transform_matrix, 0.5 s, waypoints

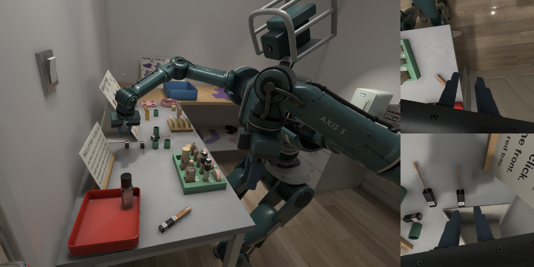R 590 -216 884, 9 -42 -90, 98 20 1, 23. L 310 331 1034, 0 0 -100, 35 94 0, 28. Base. Camera 551 634 1305, -31 -85 -43, -95 29 11
right matrix: -0.178 0.980 0.091 0.590 0.884 0.200 -0.422 -0.216 -0.432 0.005 -0.902 0.884; gripper: 0.023
left matrix: -0.938 0.347 0.001 0.310 0.347 0.938 -0.005 0.331 -0.003 -0.004 -1.000 1.034; gripper: 0.028
base: 0.000 0.000 0.000

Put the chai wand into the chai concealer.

right matrix: 0.011 1.000 -0.007 0.590 0.905 -0.013 -0.425 -0.249 -0.425 -0.002 -0.905 0.857
left matrix: -0.937 0.348 0.003 0.310 0.348 0.937 -0.006 0.330 -0.005 -0.005 -1.000 1.034
